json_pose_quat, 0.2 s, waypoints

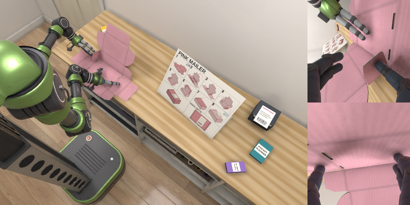R 466 58 20, 72 5 -69, -2 100 6, 126, tips 0 -75 145, 12 73 147, -12 74 147. L 502 227 83, 9 -92 -38, 17 39 -91, 60, tips 0 40 145, 12 -37 147, -12 -38 146. Base. Camera 57 -640 1117, 36 30 -88, 64 -77 0
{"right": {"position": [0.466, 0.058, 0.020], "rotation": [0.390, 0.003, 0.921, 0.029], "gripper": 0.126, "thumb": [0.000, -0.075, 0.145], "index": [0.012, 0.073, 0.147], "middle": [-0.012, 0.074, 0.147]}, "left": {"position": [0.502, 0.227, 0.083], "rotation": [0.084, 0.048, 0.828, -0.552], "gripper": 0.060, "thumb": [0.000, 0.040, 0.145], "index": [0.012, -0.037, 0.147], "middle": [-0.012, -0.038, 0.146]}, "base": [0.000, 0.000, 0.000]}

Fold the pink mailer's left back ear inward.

{"right": {"position": [0.466, 0.056, 0.008], "rotation": [0.381, 0.008, 0.924, 0.029], "gripper": 0.116, "thumb": [0.000, -0.064, 0.149], "index": [0.012, 0.060, 0.151]}, "left": {"position": [0.508, 0.188, 0.081], "rotation": [0.075, 0.043, 0.842, -0.532], "thumb": [0.000, 0.038, 0.145], "index": [0.012, -0.038, 0.147]}}
